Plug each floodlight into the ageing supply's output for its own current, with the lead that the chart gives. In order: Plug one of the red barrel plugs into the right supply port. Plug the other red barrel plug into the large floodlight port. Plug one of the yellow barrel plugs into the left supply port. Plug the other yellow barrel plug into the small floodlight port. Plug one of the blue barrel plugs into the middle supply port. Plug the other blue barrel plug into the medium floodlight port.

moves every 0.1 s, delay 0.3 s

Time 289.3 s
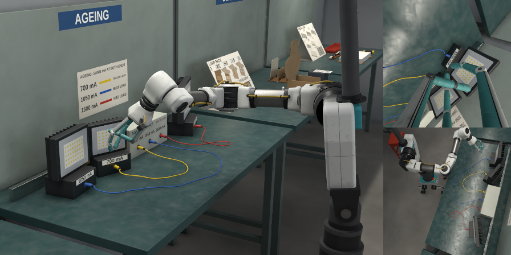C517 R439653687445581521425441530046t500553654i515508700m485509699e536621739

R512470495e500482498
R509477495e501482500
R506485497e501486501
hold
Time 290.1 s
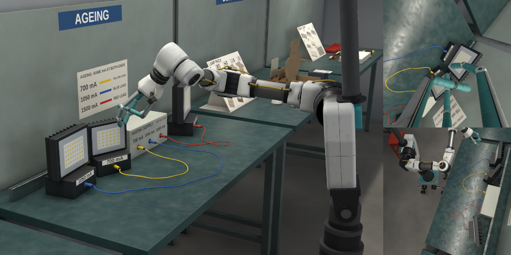C517 R448633684446581521424442530046t500553654i515508700m485509699e536608738

R501499498
hold
hold
hold
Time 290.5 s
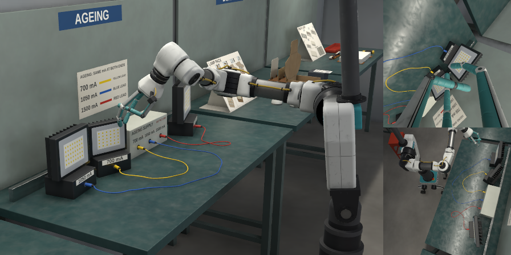C517 R448633684446581521424442530046t500553654i515508700m485509699e536608738

hold
hold
hold
hold
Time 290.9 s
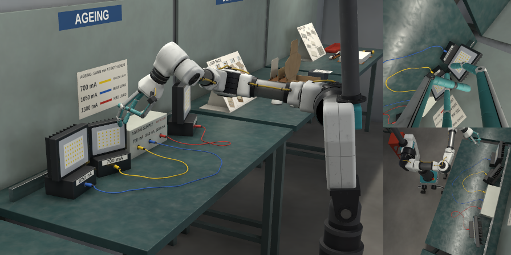C517 R448633684446581521424442530046t500553654i515508700m485509699e536608738

done
